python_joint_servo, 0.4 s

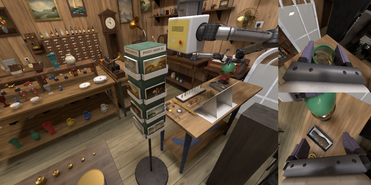R joints 81 46 -112 103 -119 35 28, 544 -177 312, 37 37 -86, 70 -71 0, 94. L joints 39 6 -50 64 -144 16 -5, 674 -55 292, 72 -63 -31, -66 -75 0, 58. Torso joints 586. Base. Camera -806 -933 787, 27 80 -53, 93 -37 -8
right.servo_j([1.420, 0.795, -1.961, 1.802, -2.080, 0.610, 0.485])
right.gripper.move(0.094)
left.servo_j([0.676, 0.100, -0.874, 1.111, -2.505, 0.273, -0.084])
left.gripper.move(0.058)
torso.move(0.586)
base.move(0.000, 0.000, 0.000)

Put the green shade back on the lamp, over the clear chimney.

left.servo_j([0.720, 0.088, -1.026, 0.933, -2.361, 0.095, -0.128])
left.gripper.move(0.048)
